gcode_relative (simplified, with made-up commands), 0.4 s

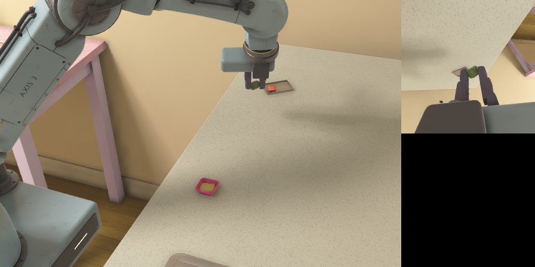R 455 475 94, -10 30 -95, -95 -32 0, 17. Base. Camera 719 -412 634, -34 74 -59, 92 38 -5

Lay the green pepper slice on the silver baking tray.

G91 G1 X6.2 Y77.8 Z-13.9 A4.8 B1.6 C-20.8 S16.9
